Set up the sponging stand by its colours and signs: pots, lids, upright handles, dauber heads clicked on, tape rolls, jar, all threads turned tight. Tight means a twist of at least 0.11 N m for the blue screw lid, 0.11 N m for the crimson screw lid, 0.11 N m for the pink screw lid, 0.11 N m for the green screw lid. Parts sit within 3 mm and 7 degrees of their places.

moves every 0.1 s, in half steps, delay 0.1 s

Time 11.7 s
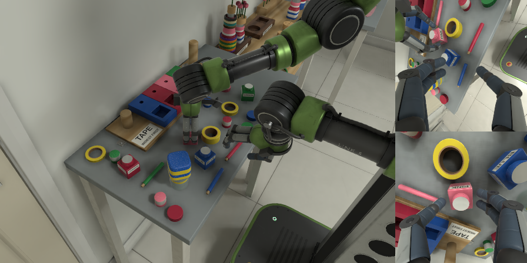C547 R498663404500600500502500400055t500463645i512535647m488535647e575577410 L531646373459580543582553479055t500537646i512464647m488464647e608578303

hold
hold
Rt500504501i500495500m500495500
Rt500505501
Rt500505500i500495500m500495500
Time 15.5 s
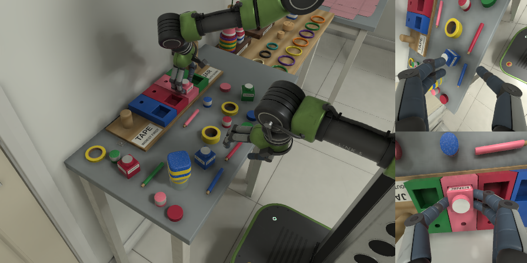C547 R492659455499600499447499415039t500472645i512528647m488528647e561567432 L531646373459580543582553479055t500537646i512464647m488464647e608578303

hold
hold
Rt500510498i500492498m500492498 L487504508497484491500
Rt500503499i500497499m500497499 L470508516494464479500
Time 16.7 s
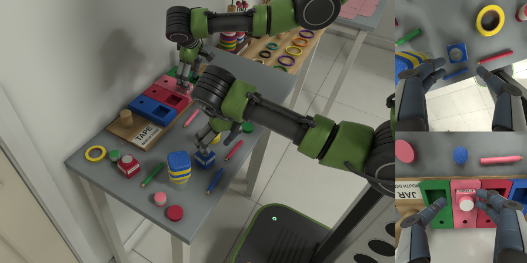C547 R501653455499600499460499408054t500464645i512535647m488535647e580581431 L513652381489599504582507556055t500537646i512464647m488464647e580592325

R653494506503426499500 L464508516494454473500
R659498508503434499500
R659498508503452499500 L492502504
R657500507
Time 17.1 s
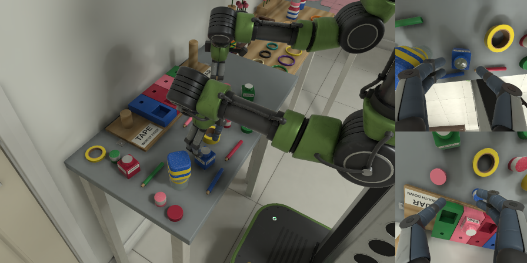C547 R529652456500600500498500400055t500463645i512536647m488536647e611592428 L509653383500600500570500572055t500537646i512464647m488464647e573593330

R641502506
R614504504500496500500
R579502504
R544502501
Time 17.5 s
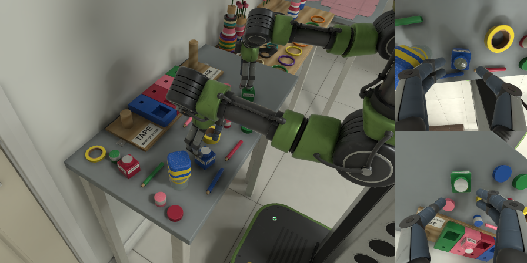C547 R546653457500600500501500400055t500463645i512536647m488536647e631593425 L509653383500600500570500572055t500537646i512464647m488464647e573593330

R519500500
hold
hold
hold
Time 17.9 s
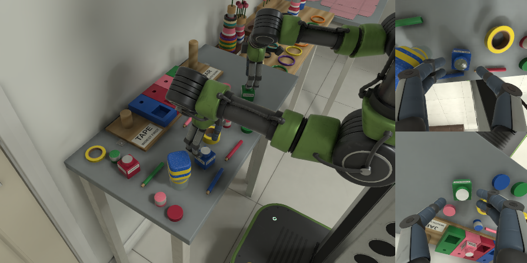C547 R548653457500600500502500400055t500463645i512536647m488536647e633593425 L509653383500600500570500572055t500537646i512464647m488464647e572593330

hold
L503502499
L503520499
L505540497
L505546497
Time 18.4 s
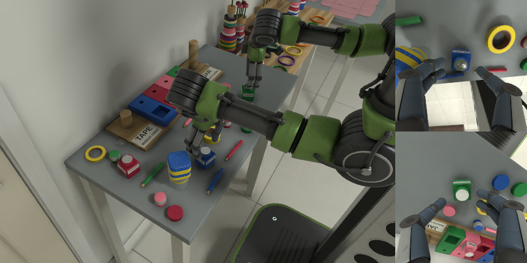C547 R548653457500600500501500400055t500463645i512536647m488536647e633593425 L509657383500600500570500572055t500537646i512464647m488464647e573593330

L503542497
L503534499
L503528499
L503518499
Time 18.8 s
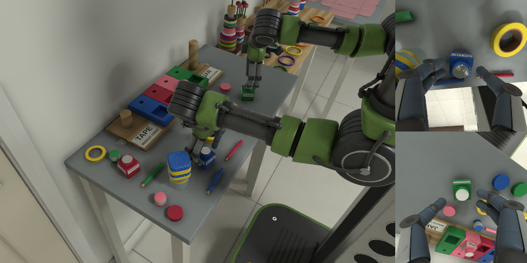C547 R548653457500600500501500400055t500463645i512536647m488536647e633593425 L509662383500600500570500572055t500537646i512464647m488464647e572593330

hold
hold
hold
Lt500496500i500504500m500504500
Lt500495500i500505500m500505500
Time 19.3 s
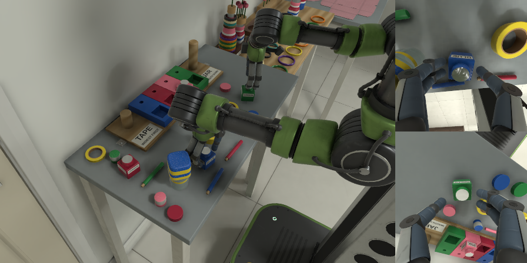C547 R548653457500600500501500400055t500463645i512536647m488536647e633593425 L509664383500600500570500572052t500535646i512466647m488466647e572593330

Lt500495500i500505500m500505500
Lt500495500i500505500m500505500
Lt500495500i500505500m500505500
Lt500495500i500505500m500505500
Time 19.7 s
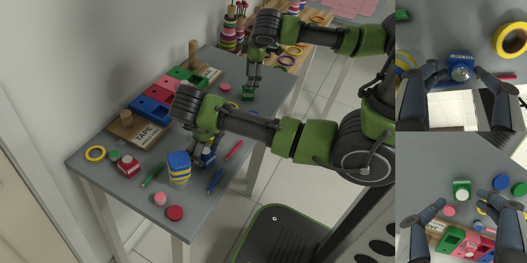C547 R548653457500600500501500400055t500463645i512536647m488536647e633593425 L509664383500600500570500572041t500530646i512471647m488471647e572593330

Lt500499500i500501500m500501500
Lt500495498i500503499m500503499
Lt500490497i500507498m500507498
Lt500486496i500510497m500511497
L500494500
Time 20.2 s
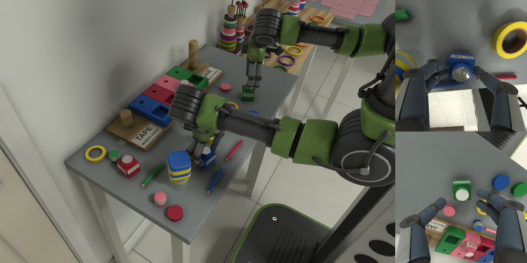C547 R548653457500600500501500400055t500463645i512536647m488536647e633593425 L509664383500600500570500572040t500528645i512472647m488472647e572593330

L500472500i500511498
L496448505
L481432528
L457430556500498500500
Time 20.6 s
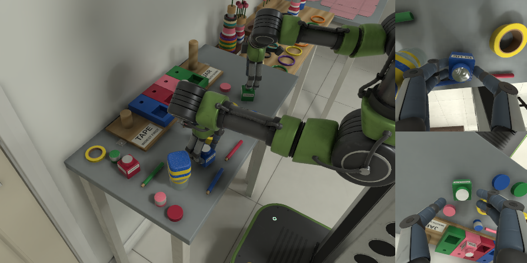C547 R548653457500600500501500400055t500463645i512536647m488536647e633593425 L509659383500600500570500572039t500528645i512472647m488472646e572593330

L431448585500490500500
L414470607500480500500
L405488621500474500500
L402494624500472500500
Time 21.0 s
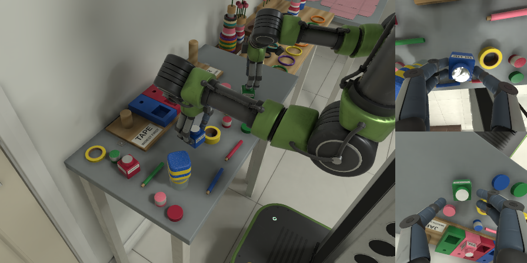C547 R548653457500600500501500400055t500463645i512536647m488536647e633593425 L497651397500600500565500576039t500528645i512472647m488472646e557592339

L402496624502476501500
L406496619502482501500
L420496603502488501500
L437496581
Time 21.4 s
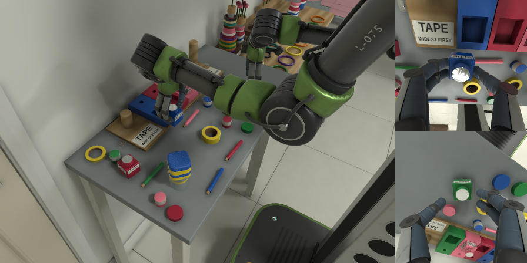C547 R548653457500600500501500400055t500463645i512536647m488536647e633593425 L480651419501600500554500584039t500528645i512472647m488472646e539586353

L461496551
hold
hold
hold
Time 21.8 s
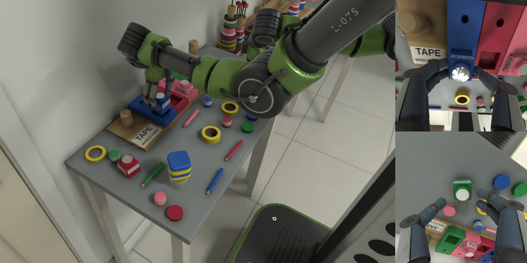C547 R548653457500600500501500400055t500463645i512536647m488536647e633593425 L474651426501600500553500585039t500528645i512472647m488472646e533583359

hold
hold
hold
hold
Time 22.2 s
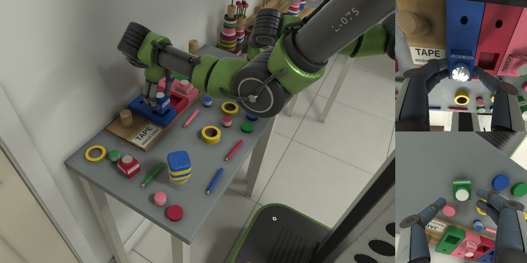C547 R548653457500600500501500400055t500463645i512536647m488536647e633593425 L474651426500600500553500585039t500528645i512472647m488472646e533583359

L499498497
hold
hold
hold
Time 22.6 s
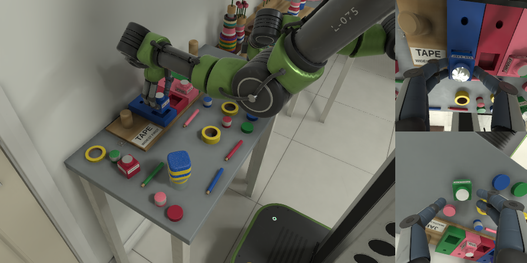C547 R548653457500600500501500400055t500463645i512536647m488536647e633593425 L474651425500600500553500585039t500528645i512472647m488472646e533583359

hold
L503508499499500502500
L503518499
L504524499
L503524499
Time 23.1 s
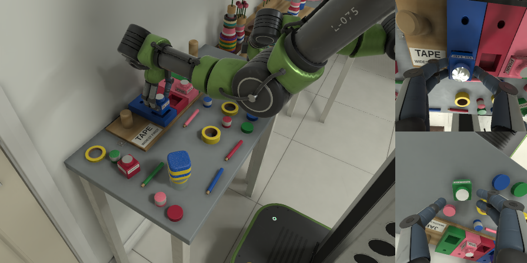C547 R548653457500600500501500400055t500463645i512536647m488536647e633593425 L474654425500600500553500585039t500528645i512472647m488472646e533583359

L503522499
L503522499
L503522499
L503522499
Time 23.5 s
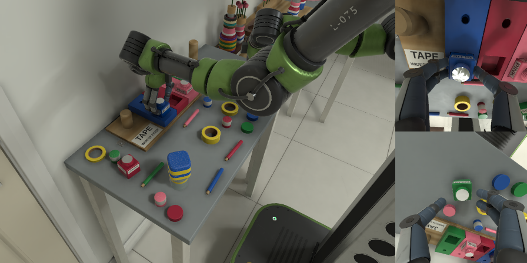C547 R548653457500600500501500400055t500463645i512536647m488536647e633593425 L474658425500600500553500585039t500528645i512472647m488472646e532582359

L503516499
hold
hold
hold
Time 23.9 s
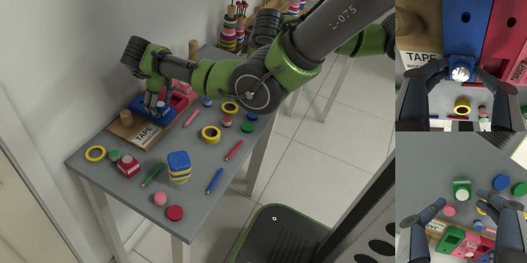C547 R548653457500600500501500400055t500463645i512536647m488536647e633593425 L474660425500600500553500585039t500528645i512472647m488472646e532582360

R501520496500506500500
R502540494500510500500
R502548494
R501542496
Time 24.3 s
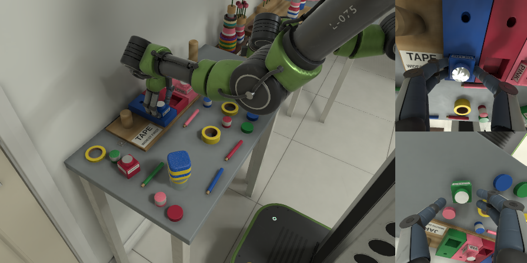C547 R548659457500600500497500400055t500463645i512536647m488536647e632593425 L474660425499600500553500585039t500528645i512472647m488472646e532582360

R501534498
R503528499
R503518499
R503510499
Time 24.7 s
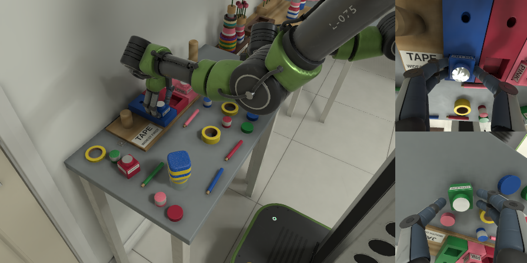C547 R548663457500600500497500400055t500463645i512536647m488536647e632593425 L474660425499600500553500585039t500528645i512472647m488472646e532582360

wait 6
R501498498
hold
hold
Rt500505500i500495500m500495500 Lt500494499i500506499m500505499
Lt500499500i500501500m500501500
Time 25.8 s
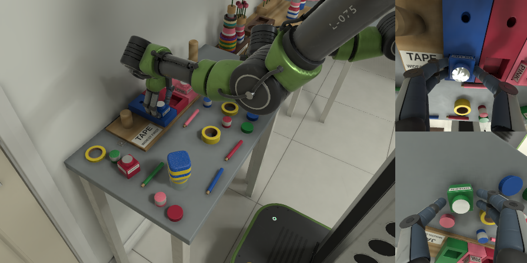C547 R548663457500600500497500400054t500464645i512535647m488535647e631593425 L474660425499600500553500585039t500528645i512472647m488472646e532582360

Ri500495500m500495500 Lt500501500i500498500m500498500
Rt500505500i500495500m500495500 Lt500502500i500497500m500497500
Ri500495500m500495500 Lt500503500i500496500m500496500
Rt500505500i500495500m500495500 Lt500507500i500494500m500494500
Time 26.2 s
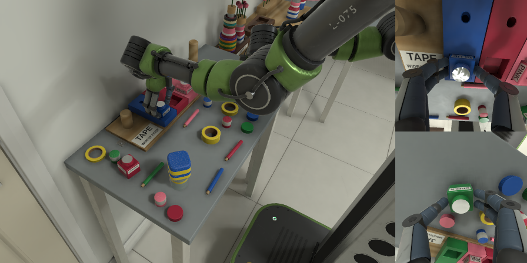C547 R548663457500600500497500400042t500470645i512529647m488529647e631593425 L474660425499600500553500585045t500531645i512469647m488469647e532582360

Rt500501500i500499500m500499500 Lt500506500
Rt500505499i500496499m500496499
Rt500510497i500492498m500493498
Rt500514496i500490497m500490497
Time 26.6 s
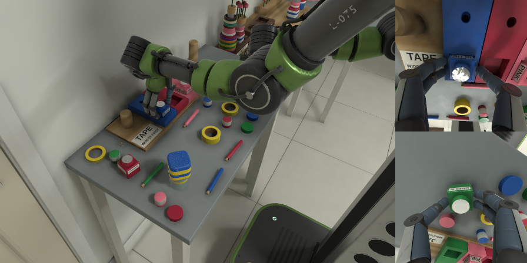C547 R548663457500600500497500400041t500470645i512528647m488528647e631593425 L474660425500600500553500585055t500536645i512465647m488465647e532582360

R497486501 L501484496501502504500
R489464503500494500500i500489498m500490498 L499456491501506509500
R459444510500478500500 L498440480504522528500
R421434519500450500500 L492438464508542555500
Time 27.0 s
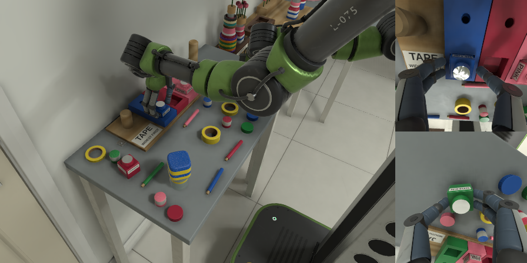C547 R546659457500600500501500400039t500472645i512528647m488528646e630593425 L474655425494600501556502583055t500537645i512464647m488464646e535584357

R384440529500422500500 L493446450508562576500
R361456536502400501500 L491454443505576585500
R351472539502392501500 L488462439496586587500
R346484542501390503500 L486468439484590583500
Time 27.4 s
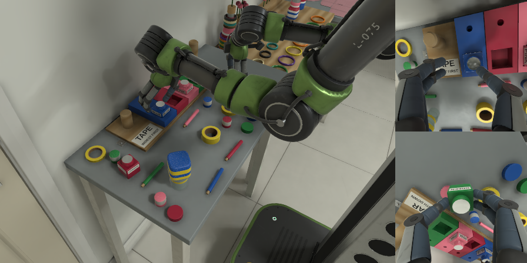C547 R525652462501600499548499412039t500472645i512528647m488528647e617593428 L471647416454588515577530556055t500537645i512464647m488464647e551591345

R355492541501404503500 L486474439475594578500
R378494535501426504500 L485480441467596573500
R413496525501452504500 L483486440460598567500
R452496514 L484490438452598560500
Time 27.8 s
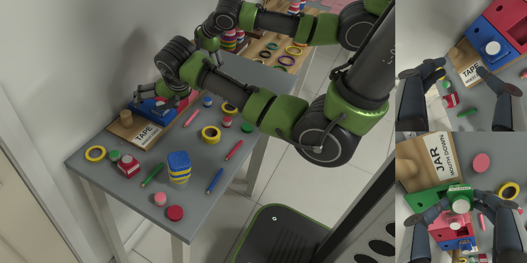C547 R504651468501600500582499443039t500472645i512528647m488528647e601589433 L467643407434567534572569506055t500537645i512464647m488464647e562593336

L484492436446600552500
L484496438441600547500
L482500438436600538500
L479502439431598533500
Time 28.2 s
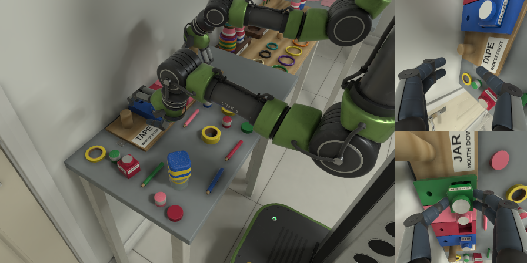C547 R501651469500600500585500447039t500472645i512528647m488528647e599589434 L464642398438561549543579456055t500537645i512464647m488464647e565593334

L479506441427598525500
L478510443424598516500
L480518443420596506500
L481524446416594499500
